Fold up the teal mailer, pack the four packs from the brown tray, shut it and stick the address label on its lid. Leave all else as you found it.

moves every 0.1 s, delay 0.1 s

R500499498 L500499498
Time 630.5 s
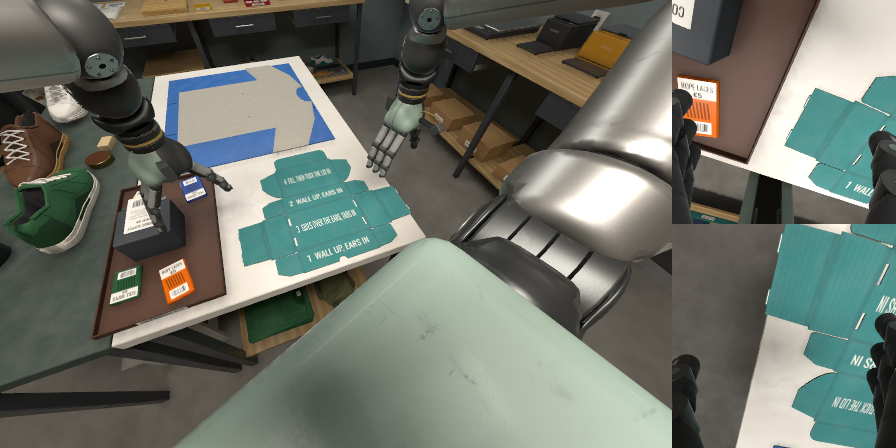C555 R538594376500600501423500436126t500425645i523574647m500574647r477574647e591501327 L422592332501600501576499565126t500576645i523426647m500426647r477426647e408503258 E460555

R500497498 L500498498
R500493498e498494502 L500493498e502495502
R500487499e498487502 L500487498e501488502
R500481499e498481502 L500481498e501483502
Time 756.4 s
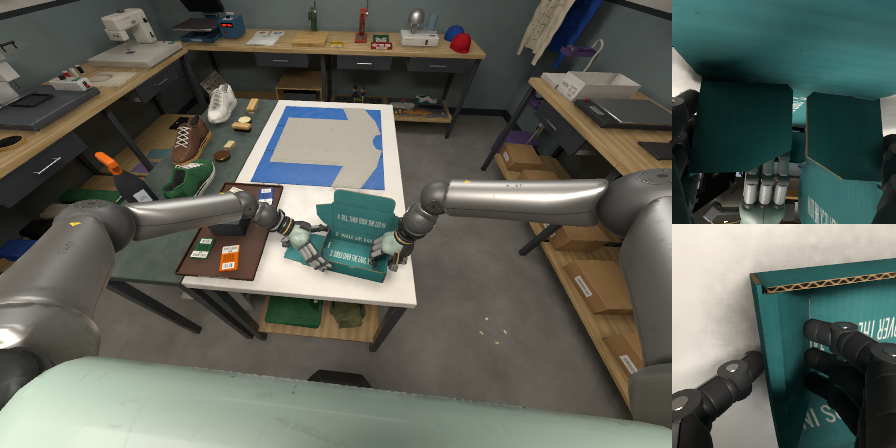C552 R538663345478597506406478525027t500477644i523522646m500522646r477522646e605555303 L491663356579561490513500599126t500583641i523434647m500432646r477431648e396577309 E506552

Rt500508498i500495499 Lt500497501
Rt500509498m500495499r500495499 Li500501500
Rt500510497i500495499m500495499r500495499 Lt500497501
Rt500510497m500495499r500495499 Lt500498501
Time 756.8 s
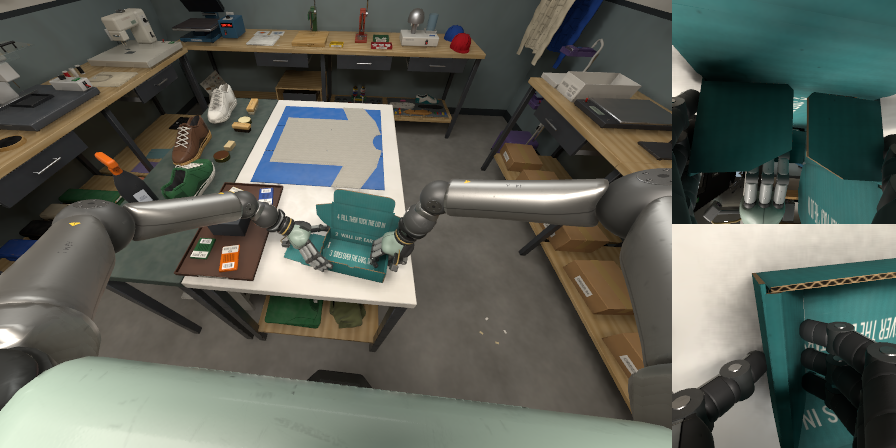C552 R538663345479598506406478525022t500479644i523519646m500519645r477520646e605555303 L491663356579561489513500599126t500583641i523434647m500432646r477431649e396577309 E506552

R499498499500500500500t500511497i500495499m500495499r500495499
Rt500512497i500495499m500495499r500495499 Lt500497502
Rt500512496i500495499m500495499r500494499
Rt500512496i500495499m500494499r500494499 Li500499500
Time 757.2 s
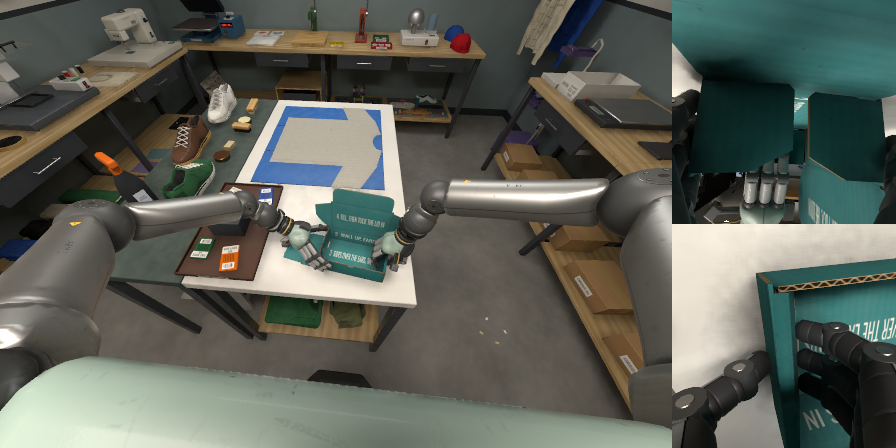C552 R538663345479598506406478525015t500483643i523516645m500516645r477516645e605555303 L491663356579561489513500599126t500584640i523434647m500433646r477432649e396577309 E506552

Rt500513495i500494498m500494498r500494498
R498499500t500513495i500494498m500494498r500494498
Rt500514495i500494499m500494499
Rt500514494i500495499m500495499r500495499 Lt500495503r500504501
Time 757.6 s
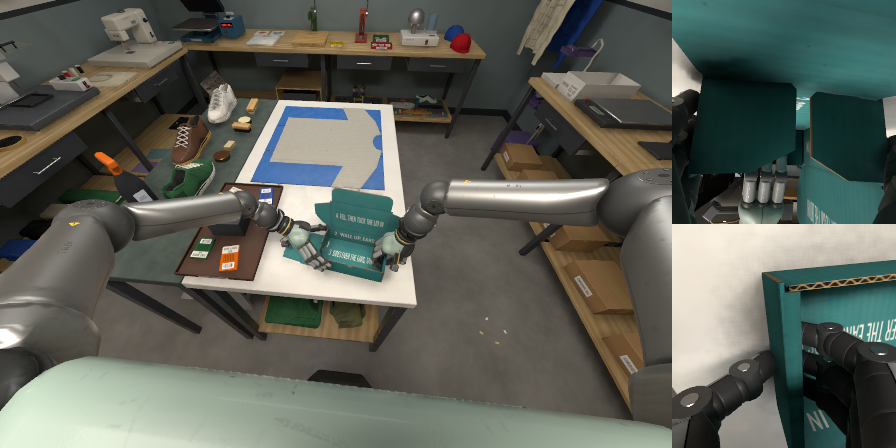C552 R538663344479598506406478525007t500487642i523512644m500512644r477511644e605555303 L491663356579561490513500599126t500585640i523433647m500433646r477432649e395577309 E506552

Rt500514494i500495499m500495499r500495499
Rt500516493i500494498m500494498r500494498
Rm500493498r500494498 Lr500503501
Rt500518492i500493498r500493498
Rt500518491m500492497
Rt500520490i500492497r500492497
Ri500491497m500491497 Lt500495502r500503501
R498498500i500492497m500492497 Lt500497501i500499500m500498500r500501501
Rt500515494i500495498m500494498r500495498 L503499496i500492499m500492500r500494498
R499498500t500511496i500497499m500496499r500497499 L502499495t500496501i500489497m500489498r500491496
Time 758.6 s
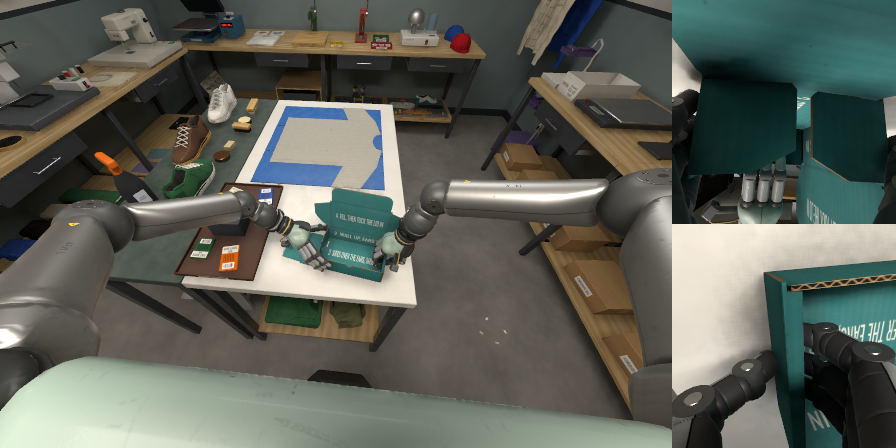C552 R538663344479598506406478525004t500488643i523510645m500510645r477510645e605555303 L491663356579561490512500599126t500585640i523433647m500432646r477431649e395577309 E506552

R500498499t500508497i500498499m500498499r500498499 L502499495t500494503r500490495
R501498499t500507497i500499499m500498499r500498499 L502499495t500492503
R500498500t500506498i500501500m500499499r500498499 Lt500492504r500498498
Rt500505498 Lt500491504
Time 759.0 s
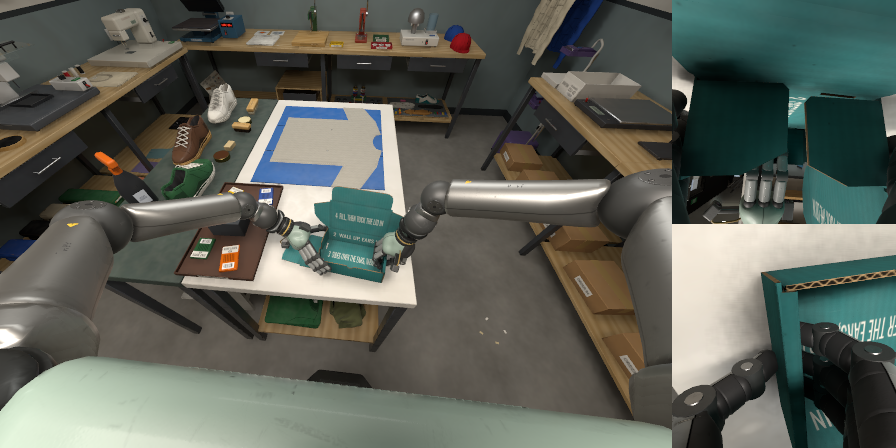C552 R539663344479598506406478525005t500488644i523510645m500511645r477511646e606555302 L491663355579561490512500599126t500583640i523423645m500422644r477421644e395577309 E506552

Rr500498499 Lt500492505
Rt500504499i500499500m500499500 Lt500492504
R498500500500500499500t500510496i500497499m500497499r500496499 Lt500497502m500503501r500498499
R498504500500500497500t500519491i500492497m500492497r500491497 Li500502501m500505502r500500501
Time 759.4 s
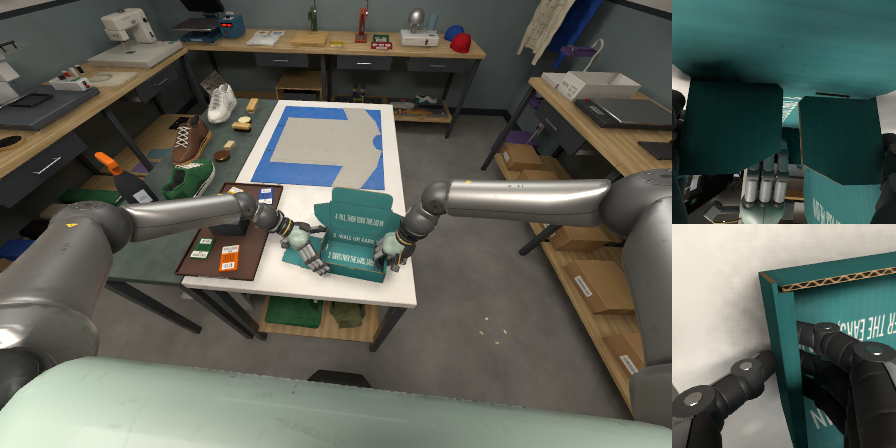C552 R539663344479598505406478525007t500486644i523511645m500511645r477512646e606555302 L491663355579561490512500599126t500579642i523422644m500421644r477422644e395577308 E506552

R497508501499500494500t500526486i500489495m500489495r500488495 Lt500497502i500503502m500506503r500501501
R497510501498500491500t500524486r500488495 Li500503501m500504502
R496511501497500490500t500524487i500489496m500489496 Lt500497502i500501500m500502501r500501500
R497512501497500489500t500524487 Lt500498501m500500499r500499499
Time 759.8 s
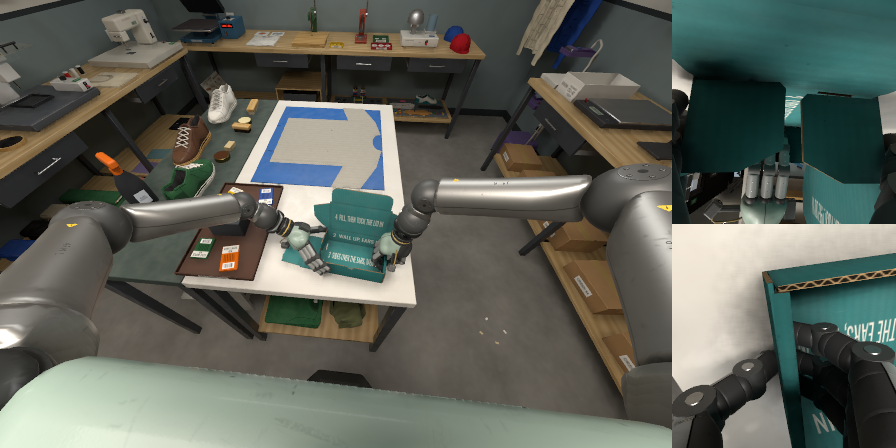C552 R539665345487599504404487525003t500489643i523509644m500510644r477510645e600555307 L491663355579561490512500599126t500581642i523424646m500424645r477422644e395577309 E506552

R497512501497500489500m500489496 Lt500498501i500498499m500499499
R497512501497500489500 Lt500499500r500498499
R497512501497500490500 Li500498499
R498513501498500492500 Lt500498501m500500501
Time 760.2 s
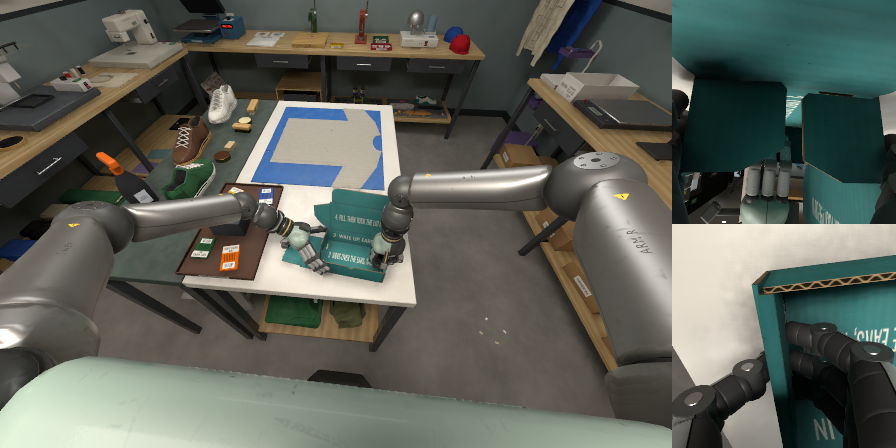C552 R539665346504600500403504525003t500488643i523508644m500509644r477510645e588554312 L491664356579561490512500599126t500582641i523424645m500423645r477421643e395578310 E506552

R498513501498500494500 Li500498500m500498500r500501501
L502499500t500497502i500499500
hold
R500512500 Lt500496503
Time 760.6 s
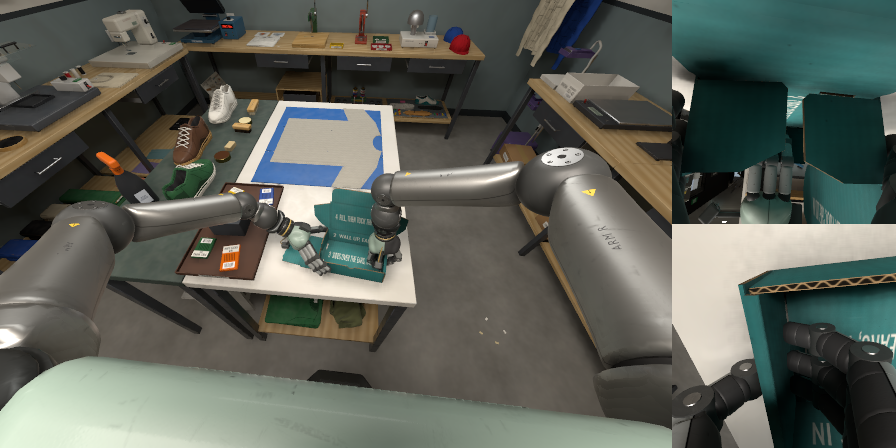C552 R538665346513599497404513525003t500487643i523507644m500508644r477509644e581555315 L491664356579561490513500599126t500582641i523421644m500422645r477421644e396578310 E506552

hold
R500511500t500523489i500493498m500493498r500492498 Lt500495503
R500509499t500519492i500495499m500495499r500494499
R501508498t500516493i500497499m500496499r500495499
Rt500515494i500498499m500497499r500496499 Lt500494503
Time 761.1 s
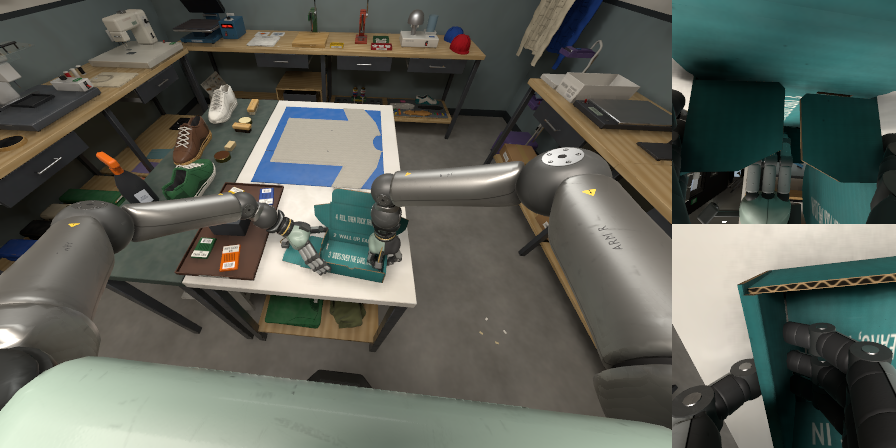C552 R538665345513599497404513525004t500487643i523507644m500508644r477509644e581555315 L491663356579561490512500599126t500582642i523422644m500421644r477422644e396577310 E506552

Rt500514495i500498500m500497500r500497499 Lm500501500
R500507498t500513495i500498500m500498500
Rt500512496i500498500
R500506498 Lt500495502m500501500
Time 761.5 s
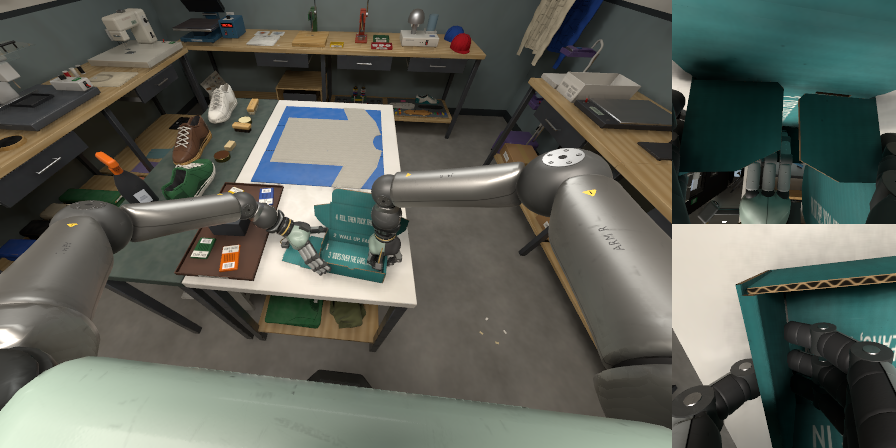C552 R538666345513599497404513525005t500487644i523508645m500509645r477510645e581555314 L491663355579561490512500599126t500581642i523422644m500421644r477422644e395577309 E506552

Rt500511496r500497499
R500506497r500497500
Ri500498499
hold
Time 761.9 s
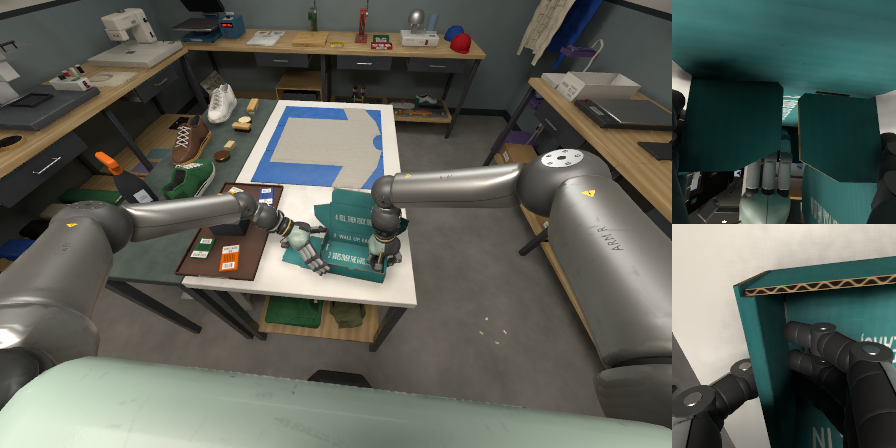C552 R538666345512599497404513525005t500487644i523508645m500509645r477510645e581555314 L491663355579561490512500599126t500579643i523422644m500422644r477422644e395577309 E506552

hold
Li500502500
hold
hold
Li500503501
Li500503501
Rt500510496 Li500503501
Li500503501
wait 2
R501500498t500505498i500499500m500499500r500498499
Rt500500501i500499500m500499500r500499500
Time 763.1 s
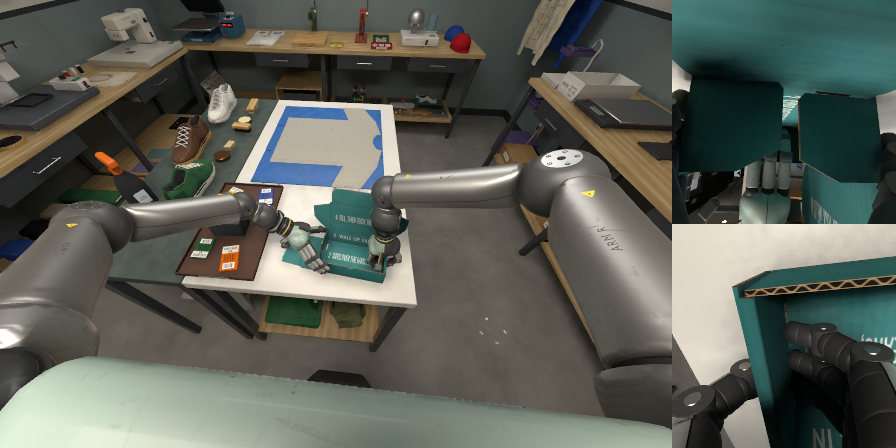C552 R538667344512599497404513525005t500486644i523508644m500509645r477510646e581555313 L491663355579561490512500599126t500580643i523427646m500422644r477422644e395577309 E506552

Rt500499500i500501500m500501500r500501500
R501500498500500501500
R502499498501499505500t500500499i500502500m500502500r500502500
R503497499503498510500t500500499i500502500r500502500
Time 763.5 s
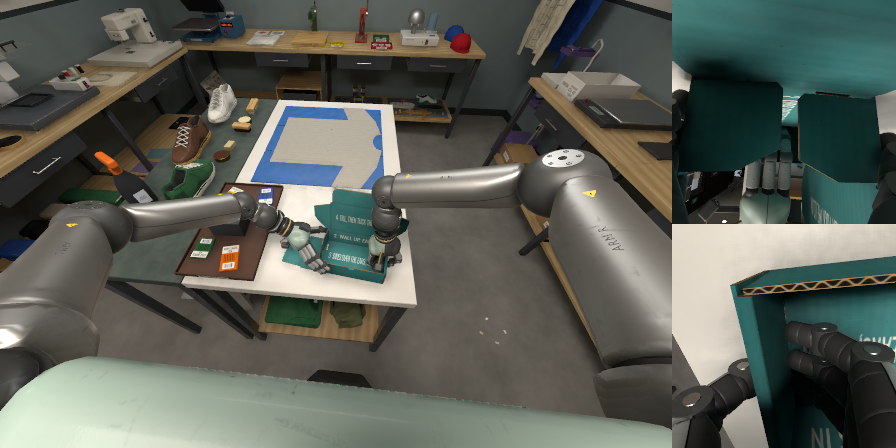C552 R538666344512599497404512525008t500484645i523509645m500510645r477511646e582555313 L491663355579561490513500599126t500579643i523427646m500422644r477422644e395577309 E506552

R504495499503498513500t500500499i500502500m500502500r500502500
R504494499503498514500
R503495499503498514500
R503495500503498513500i500499499
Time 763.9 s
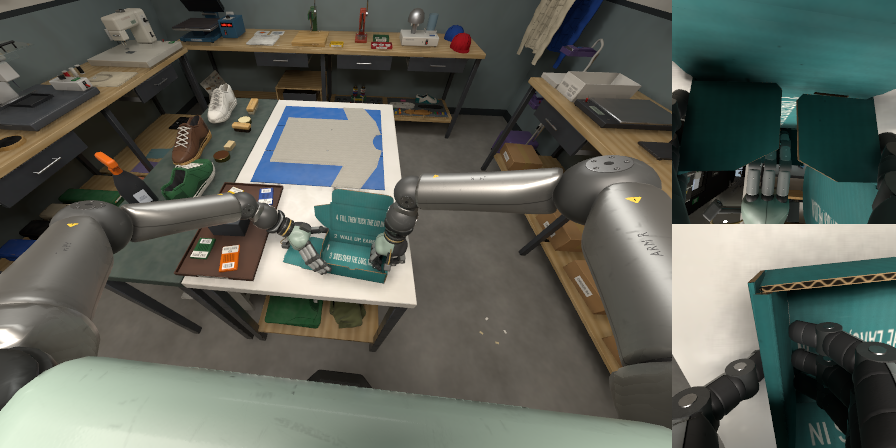C552 R539665344495600501403495522013t500482644i523513645m500513646r477514646e595555308 L491663355579561489513500599126t500579643i523427646m500422644r477422644e395577309 E506552

R501496500502499508500t500502499m500499499
Ri500498499
Rt500503499r500499500 Li500502501
Ri500497499m500498499
